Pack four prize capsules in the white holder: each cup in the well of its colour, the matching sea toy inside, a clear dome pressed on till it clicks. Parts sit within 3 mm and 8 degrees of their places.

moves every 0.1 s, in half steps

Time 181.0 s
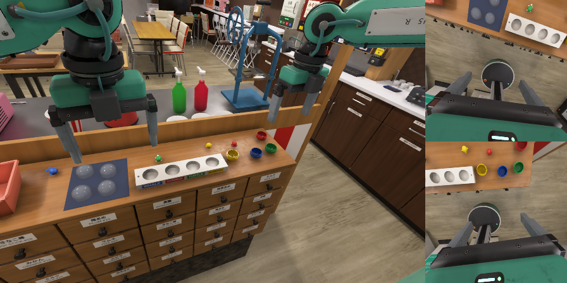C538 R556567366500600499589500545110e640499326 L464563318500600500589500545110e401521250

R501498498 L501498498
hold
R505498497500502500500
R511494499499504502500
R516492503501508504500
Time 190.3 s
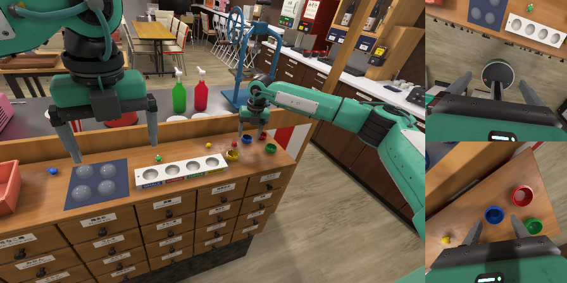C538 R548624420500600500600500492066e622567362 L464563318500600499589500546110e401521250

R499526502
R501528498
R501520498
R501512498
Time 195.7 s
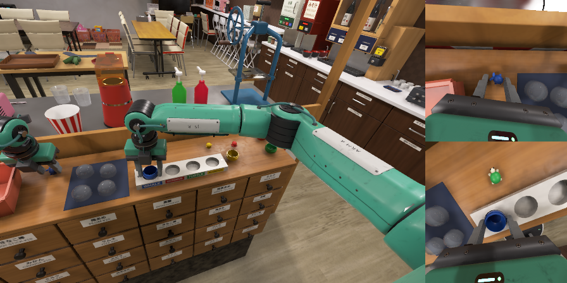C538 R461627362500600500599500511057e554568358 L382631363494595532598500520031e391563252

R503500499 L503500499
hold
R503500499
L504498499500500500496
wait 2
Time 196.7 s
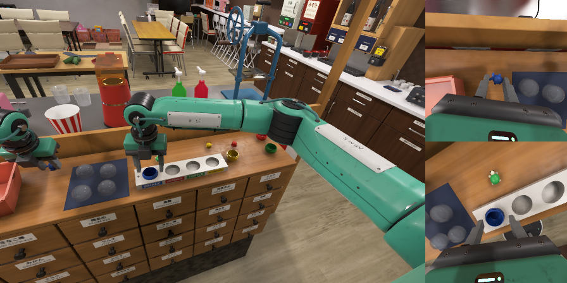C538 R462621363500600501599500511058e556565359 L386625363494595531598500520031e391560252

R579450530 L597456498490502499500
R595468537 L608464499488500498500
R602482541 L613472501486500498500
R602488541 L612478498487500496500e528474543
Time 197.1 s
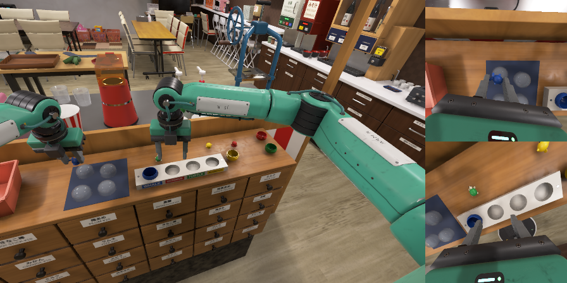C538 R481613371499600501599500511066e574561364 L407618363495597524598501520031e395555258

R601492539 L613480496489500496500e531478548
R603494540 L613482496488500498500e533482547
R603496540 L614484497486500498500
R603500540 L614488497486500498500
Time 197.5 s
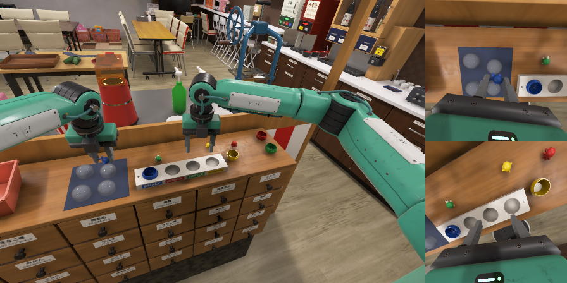C538 R502612380499600501599501511066e594561366 L431614363497599515598501520031e401550267

R603502540 L612492498489500496500
R603504540 L610496498489500496500
R601506539 L598500496487500496500
R600506541e574500484 L581506497488500498500
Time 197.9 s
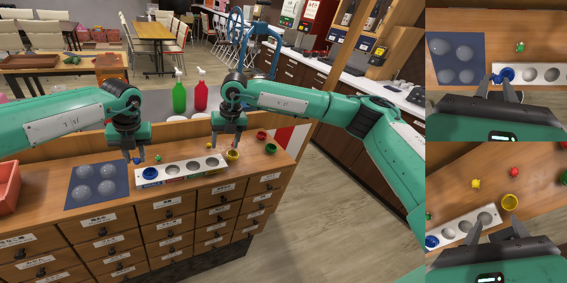C538 R523613389499600501599501511066e613563364 L453614363499600505598500520031e410549277

R600508541 L550514495490500497500
R599508538499500497500 L525518495492500498500
R600510536 L506512496
R599510538 L501504496
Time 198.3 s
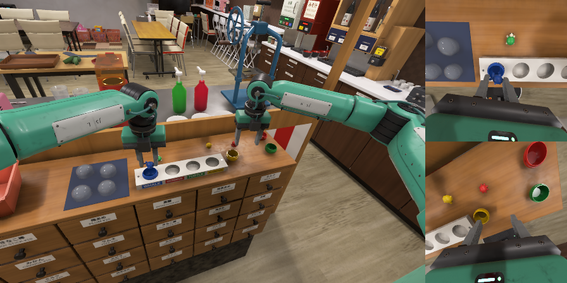C538 R544616398500600500599500511066e629563360 L461617362500600500598500520031e414551282

R599514538
R595516537 L499498497
R586518534
R571518527
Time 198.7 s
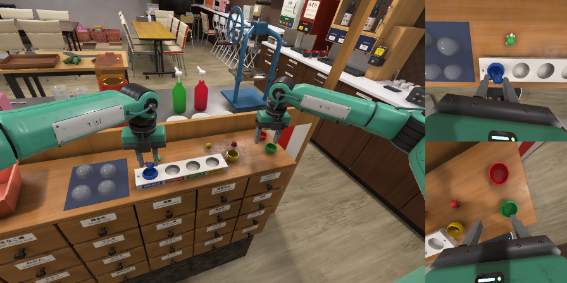C538 R564619406500600500599500511066e642565354 L461617363500600500598500520031e414551282

R547516517
R527512509
R512506502
hold
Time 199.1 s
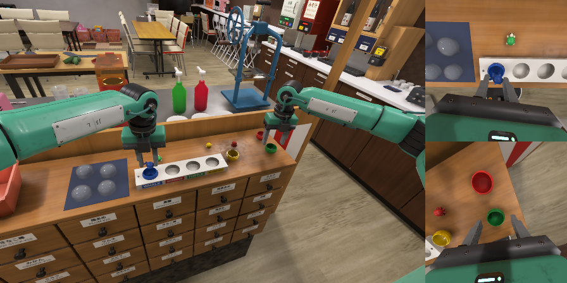C538 R572622409500600500599500511066e645567352 L461617363500600500598500520031e414551282

hold
hold
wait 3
R495496496 L497500495
L496500494
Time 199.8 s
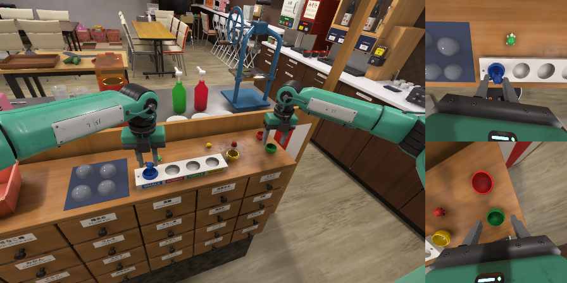C538 R571622409500600500599500511066e645567352 L460617362500600500598500520031e414551282

hold
hold
R499498497
hold
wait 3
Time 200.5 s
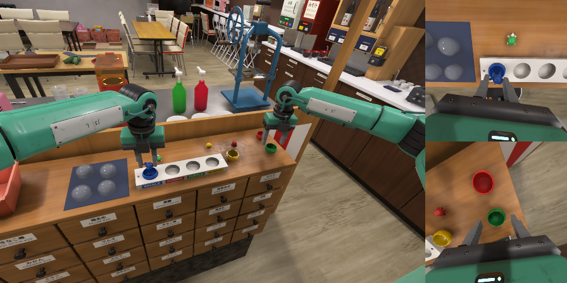C538 R571622409500600500599500511066e645567352 L460617362500600500598500520031e413551281

R500512494e494496504 L496516501
R499526491e495502503 L494534504
R498528493 L494538504
R499522497 L497526501
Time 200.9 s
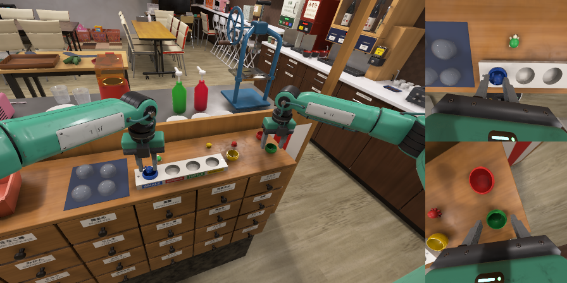C538 R571628408500600500599500511066e645567352 L459624363500600500598500520031e414554282

R499514497 L499514497
R499506497 L499506496
hold
hold
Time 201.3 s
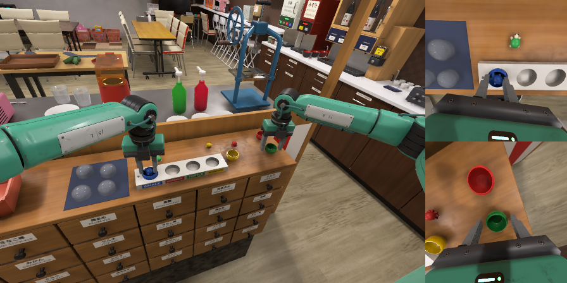C538 R571629408500600500599500511066e645568352 L459625363500600500598500520031e414555282

R499498497500500500478 L499498497500500500510
L499498497500500500507
hold
hold
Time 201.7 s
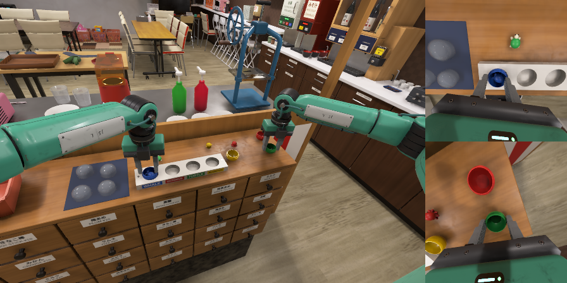C538 R571629409500600500599500511047e645568352 L459625363500600500598500520038e414555282

hold
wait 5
L499492496500500500482
L501484496501500503462
L503480499507500511500
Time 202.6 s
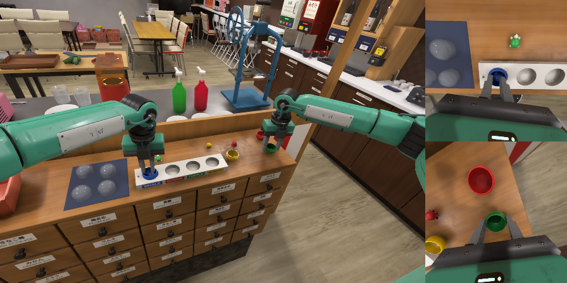C538 R571629409500600500599500511047e645568352 L459624363499600500598501520006e414555282

L506482500513500519500
L505488497517500526500
L503496497516500528500e518470510
L501502498515500526500
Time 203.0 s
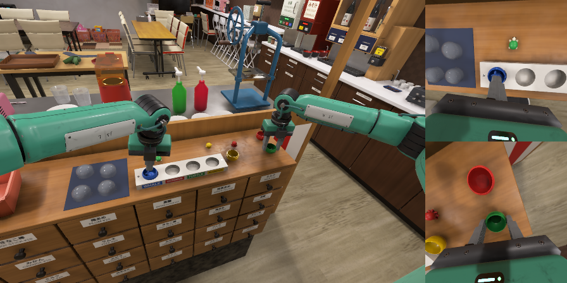C538 R571629408500600500599500511047e645568352 L460622363485598509597513520000e416549283

L499508497512500521500
L499516496507500511500
L499518496
L499516497
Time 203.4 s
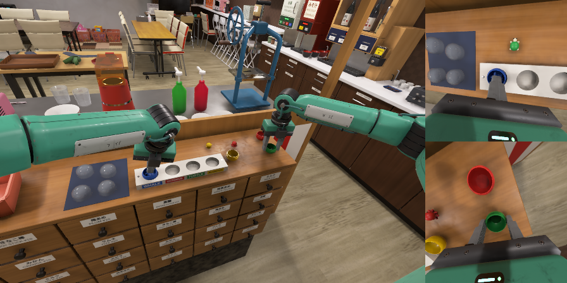C538 R571629408500600500599500511047e645568352 L460625363473595516595523522000e418548284

L499510497
hold
hold
L498500499
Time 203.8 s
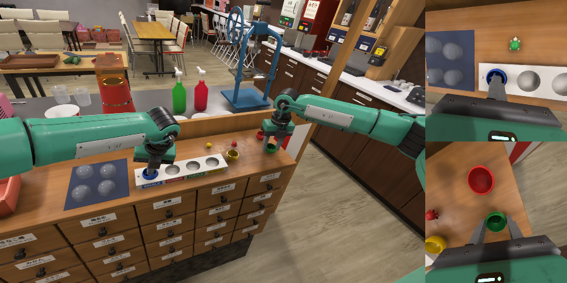C538 R571629408500600500599500511047e645568352 L460626363473595516595523522000e418548285

L496500501
hold
L494500498
hold
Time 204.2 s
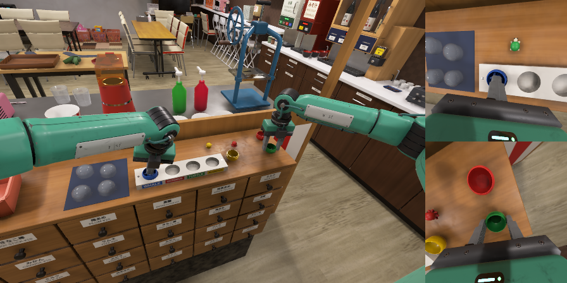C538 R571629408500600500599500511047e645568352 L460626364473595515595523522000e418548285

L496498499
L499494497
L499488497
L501478498496500492500
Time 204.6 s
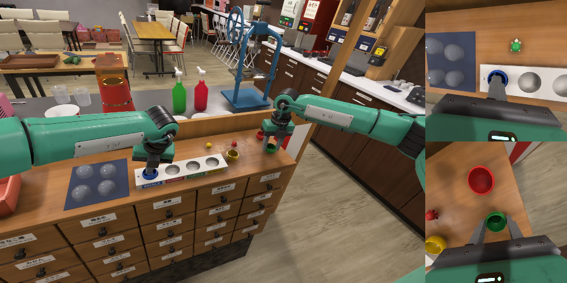C538 R571629409500600500599500511047e645568352 L459625364473595515595523522000e418548284

L501470498489500482540
L500466494483500474540
L502470492483500469540
L502476494486500472539
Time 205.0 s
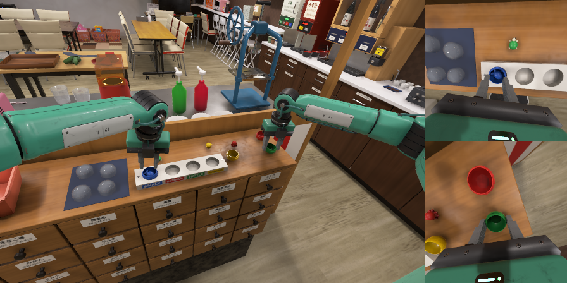C538 R571629408500600500599500511047e645568352 L460619363490599506598509520040e415549282

L499484496488500479500
L499492496493500489500
hold
hold
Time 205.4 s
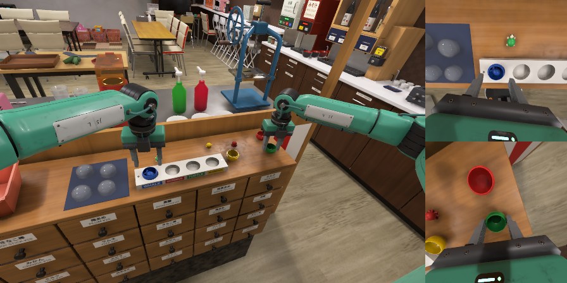C538 R571629409500600500599500511047e645568352 L460617363500600500598500520058e414551282

hold
hold
R496480494 L475496488500492500503
R486462491 L449496477501480498500
R462454481 L423496465501468498500
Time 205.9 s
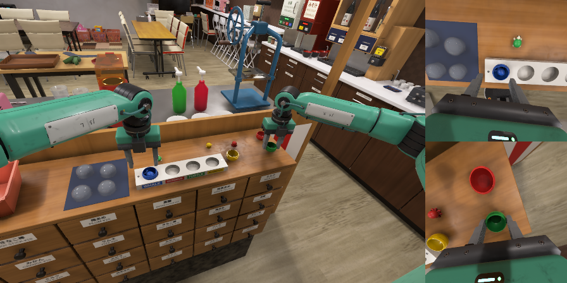C538 R570626408500600500599500511047e644567352 L455617361500600500597500526061e411551279

R438456471 L409498456500460500500
R419462463 L401498455500456500500e453496443
R412470461 L401500455500456500500e456498442
R408476460 L401504455500456500500e460500443
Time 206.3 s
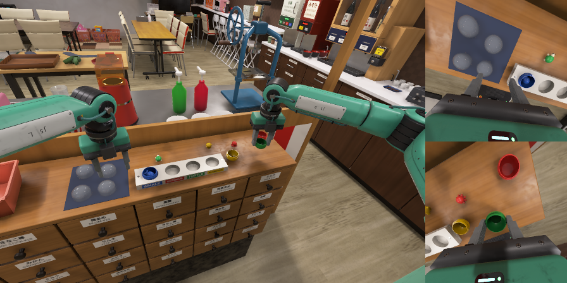C538 R555618401500600500599500511047e636565357 L436617353500600500584500554061e401550266

R406480459 L403508456500454500500
R405482457 L416512460500454500500
R407486457 L431516467500456500500
R406488459e428492521 L454518479500466500500
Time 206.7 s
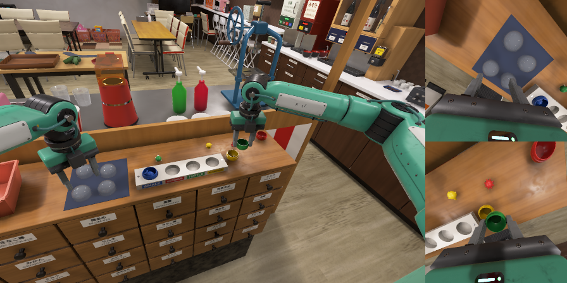C538 R535615393501600500599499511047e622564362 L418620345500600500562500578061e394551255

R406490459 L476518488500476500500
R406490459501500503500 L494512494500486500500
R408492460 L499502497
R409496458
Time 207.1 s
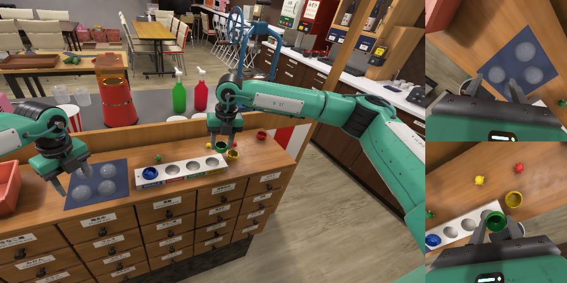C538 R515613385500600500599500511047e606562365 L414623343500600500552500585061e392553253

R409500458
R417504463
R434506470
R456510480
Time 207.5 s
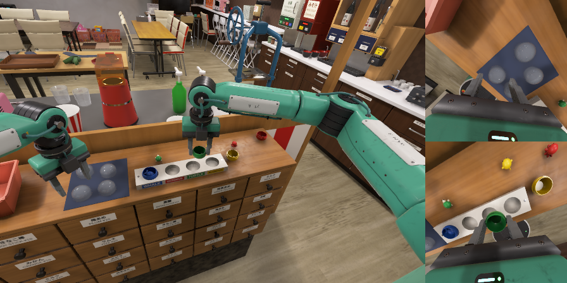C538 R497614377500600500599500511047e590563366 L414623343500600500552500585061e392553253

R475510486
R492506493
hold
R503498499
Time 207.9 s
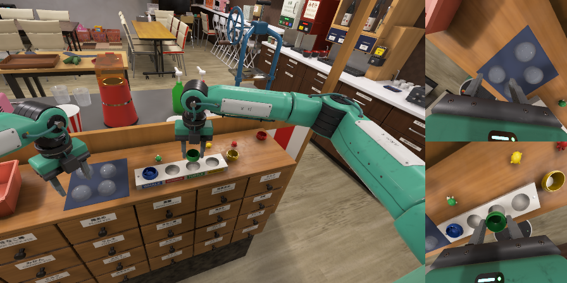C538 R494616375500600500599500511047e587564366 L414623343500600500552500585061e392553253

hold
hold
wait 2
R506500502 L504498499
hold
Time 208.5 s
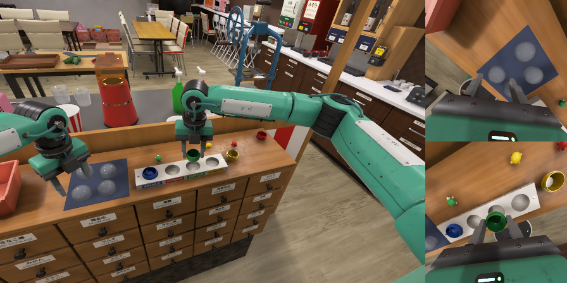C538 R494616376500600500599500511047e587564366 L414623343500600500552500585061e392553253

L504498499
hold
hold
R503512497 L503510499500492500500
R503530499 L504524499500482500500e505506512
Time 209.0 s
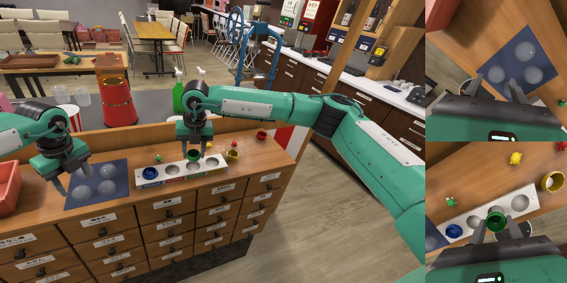C538 R494617376500600500599500511047e587564366 L415623343500600500551500586061e393553253

R504542499 L504534499499482502500
R502540501 L504534499499486502500
R503532499 L503530499500492500500
R501522498 L503520499
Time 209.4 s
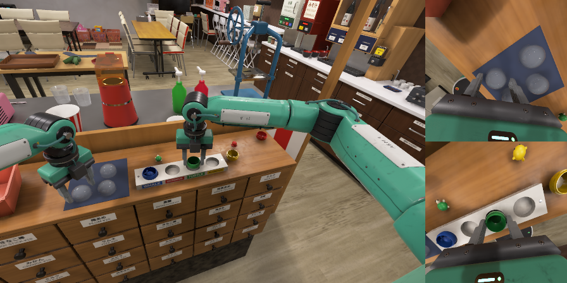C538 R495625376500600500599500511047e587568366 L415631344500600500541500591061e393555255

R503512497 L501512498
R503504499 L503506499
R503500499
hold
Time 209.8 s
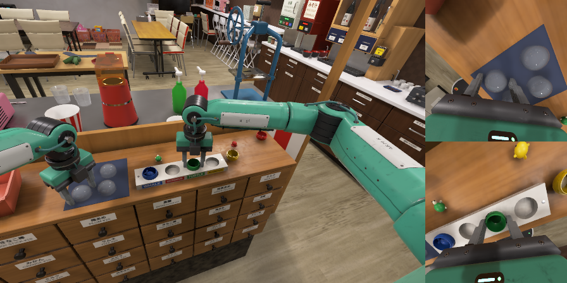C538 R495627376500600500599500511047e587569366 L415633344500600500541500591061e393557255

R503500499500500500511 L501498498500498500481
hold
L501498498500500500500
hold
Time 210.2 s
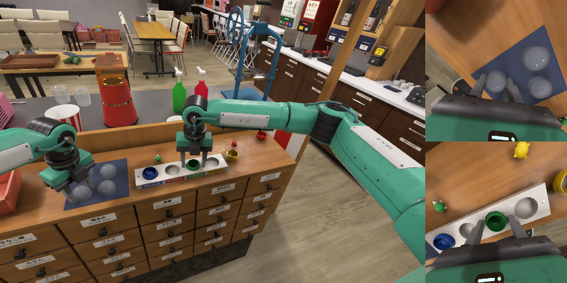C538 R495627376500600500599500511058e587569366 L415633343500600500541500591046e393557255

hold
hold
R503480499 L504478499
R506458500500502500500 L510456501
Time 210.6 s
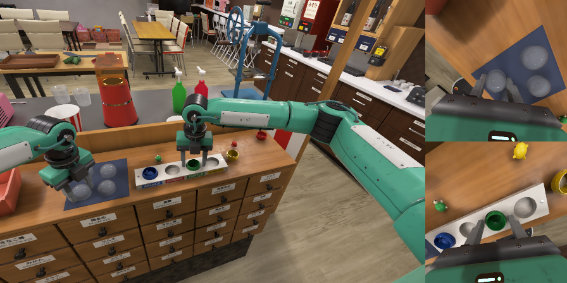C538 R495625376500600500599500510058e587568366 L415630344500600500541500591045e393556255

R526440511500512500500 L529436509500506500500
R550442522500522500508 L551434517500514500500
R576458537500532500500 L575438528500522500500
R595482545500540500500 L589450537500526500500e538476557
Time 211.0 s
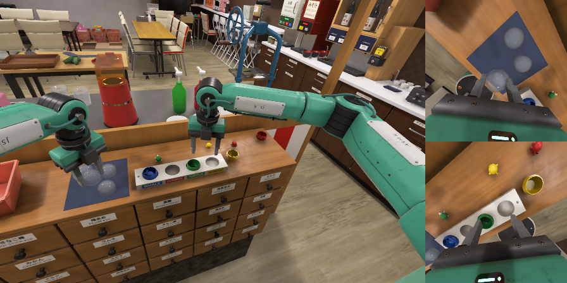C538 R506615382500600500600500492066e596563366 L427618348500600500551500586045e396551259

R604502550500544500500e584498494 L598464540499528502500e546482565
R600512549500544500500 L600474541500528500500e550486567
R588520541500542500500 L601484539500528500500
R570526531500542500500 L598490540502528501500
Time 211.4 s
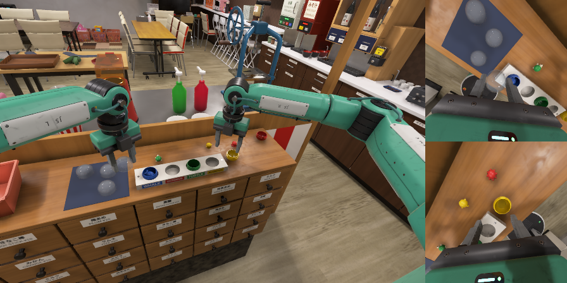C538 R526618392500600500592500462066e613564364 L448613358500600500567501574045e406547272

R544526520500534500500 L588500535502528501500
R524522512500524500500 L571510527501526498500
R508510502500514500500 L543518516501522498500
L519520506500516500500
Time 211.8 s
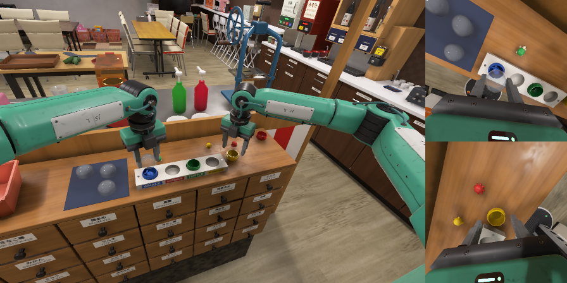C538 R530623395500600499585500447066e618566363 L461616363500600500579500561045e414549282

L503512499500508500500
hold
hold
R501498498 L501498496
hold
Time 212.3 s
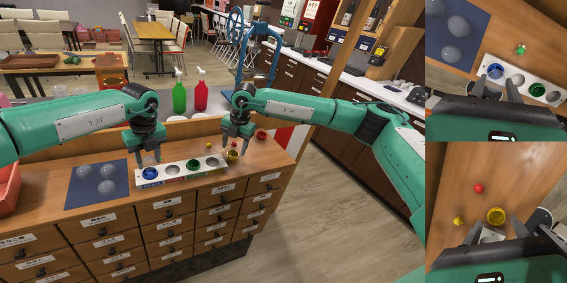C538 R530622394500600500585500448066e618566363 L461617363500600500581500559045e415550282

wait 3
L499498497
R497498495 L497498497
hold
L497498495
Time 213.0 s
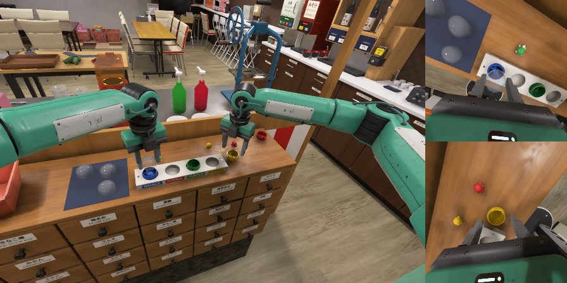C538 R530622394500600500585500448066e618566363 L461617363500600500581500559045e415550282

hold
L499498497
hold
R499498497
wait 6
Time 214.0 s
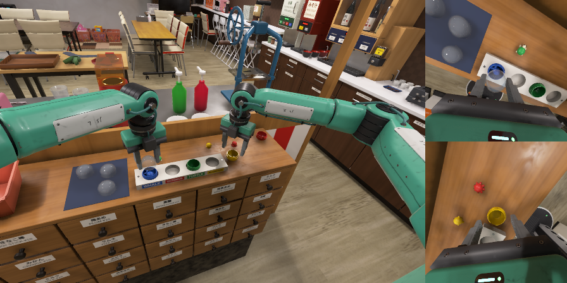C538 R530622394500600500585500448066e618566363 L460617363500600500581500559045e415550282

R501512496 L499518497
R502526494 L496536499
R502528494 L498540499
R499520497 L498526499
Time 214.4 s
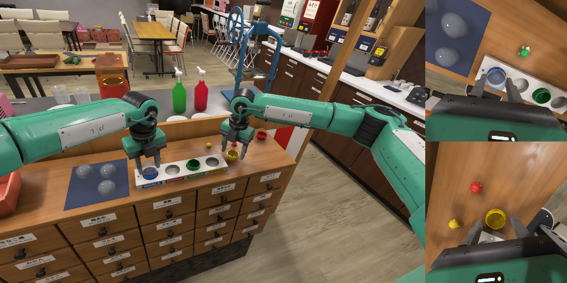C538 R530627394500600499585500447066e618568363 L460624363500600499581500559045e415553283

R501512498 L499516497
R501508496 L499508496502500501492
L501502496
R499500497 L503502497
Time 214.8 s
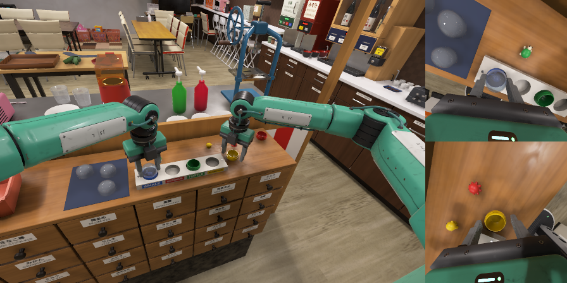C538 R530629394500600500585500447066e618569363 L460625363500600500581500559046e414554283

hold
R499498497502500501478
hold
hold
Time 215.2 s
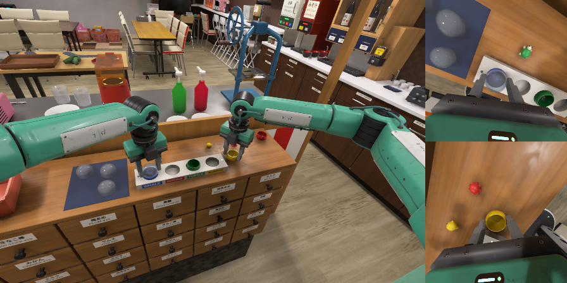C538 R530629394500600500585501447047e618569363 L460626363500600500581500559048e415554283

hold
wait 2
L499504497
L501512496
L501518496
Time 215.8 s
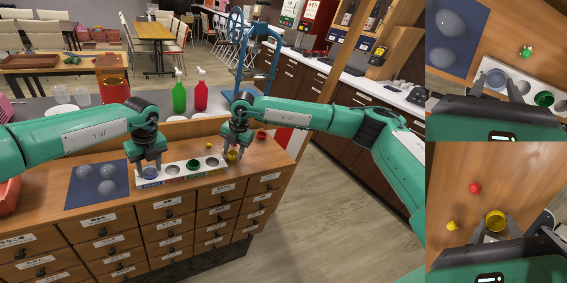C538 R530629394500600500585501447047e618569363 L460626363500600500581500559048e415555283

L501522496
L499524497
hold
hold
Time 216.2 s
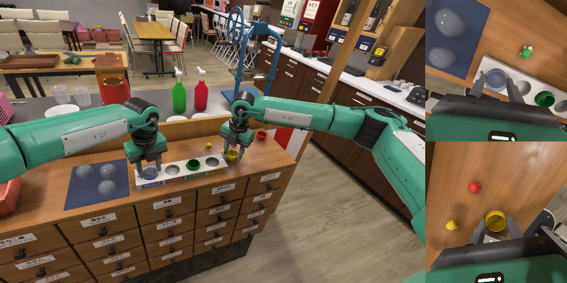C538 R530629393500600500585501448047e618569363 L460627363500600501581500559048e415555283

L501508496
L501496496500502500510
L501494496
hold
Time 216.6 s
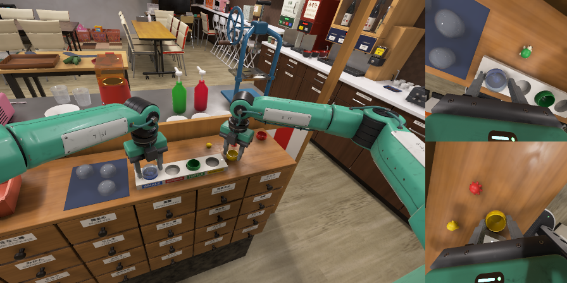C538 R530629394500600500585500447047e618569363 L460626363499600500581500558058e415555283

L499494496
R501494496 L499492497
R499480497 L499478497
R493464496500496500500 L500462500e506480502
